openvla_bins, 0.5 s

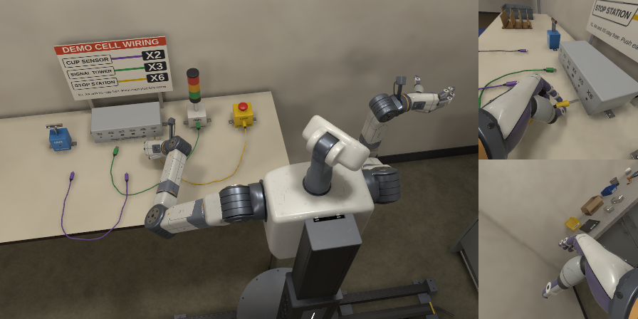R 645 -249 1594, 51 -60 61, 86 40 -32, 96, tips 15 -12 123, 21 106 124, 4 106 125, -13 107 122, -28 104 102. L -351 -63 2004, -10 -8 99, 99 -13 9, 3, tips 16 -34 124, 16 -59 125, 7 -45 63, -10 -42 56, -22 -42 51. Base. Camera 1647, 1 -58 -81

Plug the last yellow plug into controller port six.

128 128 128 128 128 128 255 128 128 128 128 128 128 128 128 128 128 128 128 128 128 128 126 123 134 128 128 128 0 128 131 129 127 126 129 128 128 128 128 127 127 128 128 128 128 128 128
